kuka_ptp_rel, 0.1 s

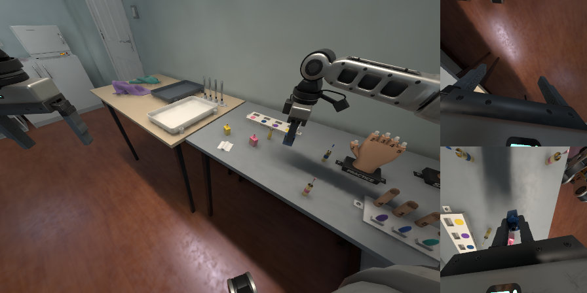R joints 96 68 -89 100 94 -96 -13, 433 -352 119, 0 0 -100, -71 70 0, 22. L joints 103 49 -82 93 100 -107 36, 460 249 210, 0 0 -100, 17 99 0, 110. Torso joints 305. Base. Head -16 41. Camera 121 -23 407, 73 -21 -65, -27 -96 0

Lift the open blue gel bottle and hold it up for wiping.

R: PTP_REL {A1 0.81, A2 -0.33, A3 0.74, A4 -0.54, A5 0.54, A6 -1.43, A7 -0.06}
R: GRIP(0.3)
